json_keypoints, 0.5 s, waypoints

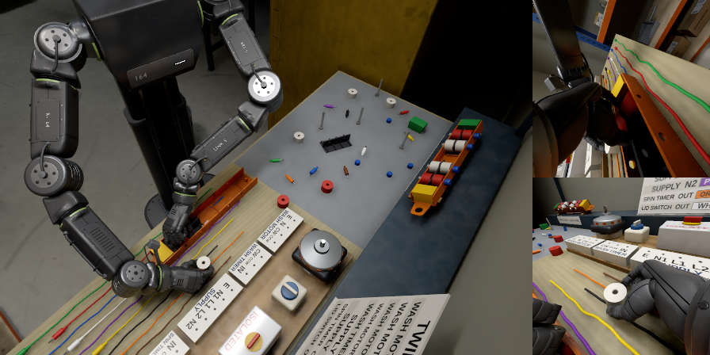R 565 -156 872, -36 61 -71, 86 51 0, 20, tips 13 16 105, 14 58 105, 5 38 53, -9 36 47, -18 35 43. L 476 -174 888, 43 -1 -90, -26 96 -14, 29, tips 12 -10 104, 13 -68 106, 5 -36 59, -9 -34 51, -18 -33 46. Base. Camera 962 -238 1748, -50 35 -79, 57 82 1
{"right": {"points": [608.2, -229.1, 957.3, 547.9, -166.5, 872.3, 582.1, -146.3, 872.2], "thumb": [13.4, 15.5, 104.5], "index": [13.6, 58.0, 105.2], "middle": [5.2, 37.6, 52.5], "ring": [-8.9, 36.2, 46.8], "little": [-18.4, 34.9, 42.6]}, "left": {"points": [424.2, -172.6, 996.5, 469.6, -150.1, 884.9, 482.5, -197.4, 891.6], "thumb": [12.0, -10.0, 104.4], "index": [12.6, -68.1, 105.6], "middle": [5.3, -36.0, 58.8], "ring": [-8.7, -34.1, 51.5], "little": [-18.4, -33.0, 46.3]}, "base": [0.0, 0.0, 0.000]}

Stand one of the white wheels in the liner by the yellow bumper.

{"right": {"points": [606.9, -229.7, 970.0, 554.4, -162.1, 885.0, 575.2, -150.1, 885.2], "thumb": [15.6, 35.8, 99.3], "index": [15.7, 38.9, 99.3], "ring": [-9.1, 36.4, 46.7], "little": [-18.1, 34.9, 42.6]}, "left": {"points": [422.6, -172.2, 1011.6, 467.4, -147.8, 899.8, 481.4, -198.8, 907.0], "thumb": [12.6, -8.4, 104.4], "index": [12.7, -71.2, 105.6], "middle": [5.3, -36.5, 62.1], "ring": [-8.6, -33.9, 54.9], "little": [-18.0, -33.1, 48.5]}, "base": [0.0, -0.1, 0.000]}
